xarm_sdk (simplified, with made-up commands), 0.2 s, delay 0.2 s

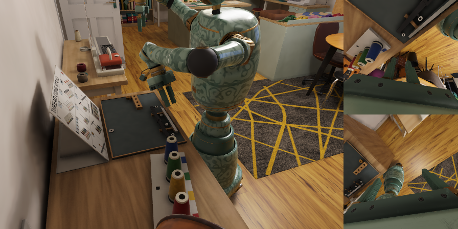R 359 -385 335, 0 0 -100, -34 -94 0, 110. L 358 264 179, -27 42 -86, -83 -55 -1, 26. Base. Camera 581 1083 666, -23 -81 -54, -96 26 1
right.set_servo_cartesian([359.5, -384.6, 334.9, 179.8, 0.1, -20.1])
right.set_gripper_position(850)
left.set_servo_cartesian([358.0, 264.4, 179.4, -179.5, 30.2, -56.4])
left.set_gripper_position(202)
base.move(0.0, 0.0, 0.0)

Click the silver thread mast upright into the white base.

right.set_servo_cartesian([359.5, -384.8, 335.1, 179.9, 0.1, -20.1])
left.set_servo_cartesian([347.2, 193.5, 147.6, -180.2, 42.8, -81.2])
base.move(0.0, -0.1, 0.0)
